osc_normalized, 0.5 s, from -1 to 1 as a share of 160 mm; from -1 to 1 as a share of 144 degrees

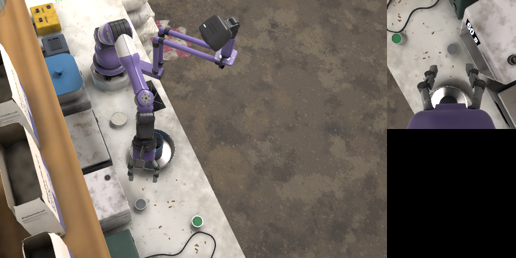R 369 298 97, 47 17 -86, 33 -94 -1, 60. Camera 792 505 1225, -49 -10 -86, -36 93 10

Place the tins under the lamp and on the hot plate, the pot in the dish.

[0.124, 0.034, -0.182, -0.005, 0.005, -0.016, -0.46]
